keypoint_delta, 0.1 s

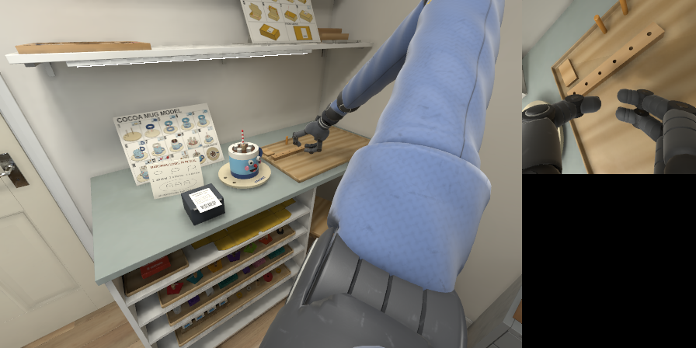R 205 482 1023, -38 81 44, 91 42 0, 22, tips 0 -23 159, 15 21 160, -15 21 160. Base. Head -60 32. Camera 561, 0 53 85, 100 0 0

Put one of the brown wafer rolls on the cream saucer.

R520493542529524484532516473t500500500i500500500m500500500 B500500500
